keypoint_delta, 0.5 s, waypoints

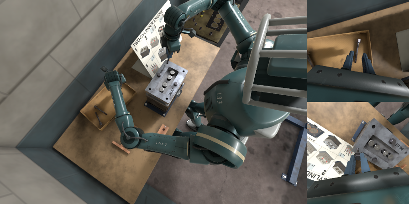R 73 616 459, 0 100 -1, 26 -1 -96, 16. L -227 822 386, -14 96 26, 88 0 48, 26. Base. Camera 898, -1 95 32, 100 1 0

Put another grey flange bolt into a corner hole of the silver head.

R500549500502499484500499517 L500500500 B500500500
